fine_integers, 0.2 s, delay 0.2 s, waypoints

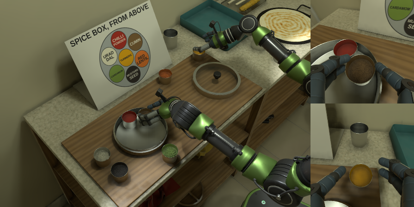R 673 -350 103, 76 -23 -61, -20 -97 12, 62, tips 0 -40 145, 12 39 146, -12 39 146. L 703 87 68, 80 10 -59, 3 -99 -13, 50, tips 0 33 145, 12 -31 146, -12 -39 147. Camera 304 726 990, 32 -57 -76, -87 -48 -1
67259,-34992,10291,26477,-1908,12681,6208,0,-4016,14549,1151,3901,14622,-1152,3901,14622,70342,8674,6776,-26923,458,-13595,5036,0,3263,14520,1152,-3090,14638,-1152,-3877,14715

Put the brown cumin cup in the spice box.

67263,-35001,10313,26475,-1906,12680,6270,0,-4050,14478,1151,3939,14625,-1152,3939,14625,70480,9386,10386,-26910,498,-13546,6446,0,4190,14518,1152,-3908,14637,-1151,-4023,14609
